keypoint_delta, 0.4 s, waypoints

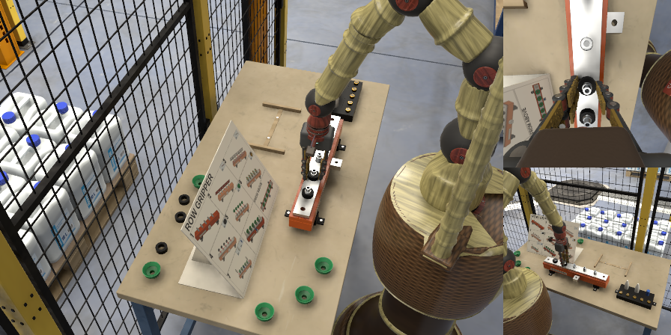R 164 1203 1130, 0 100 1, 96 0 -27, 32. Base. Camera 2136, -2 72 69, 100 2 0

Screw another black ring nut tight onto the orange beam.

R501500500533499525465499476 B500500500
